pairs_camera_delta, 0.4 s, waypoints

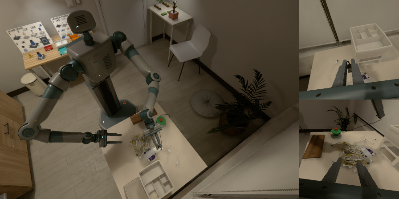R -244 327 1173, 85 16 50, 17 82 -55, 50. L 66 345 1025, 34 92 20, -89 38 -24, 14. Base. Camera 1290, -2 -56 -83

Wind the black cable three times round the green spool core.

R: position x=+0 y=+0 z=+0 | L: position x=+148 y=-23 z=+26 rotation rx=-2.7 ry=-3.0 rz=-7.7 grip=-14 | base forward=+0 left=+0 turn_left=+0.0
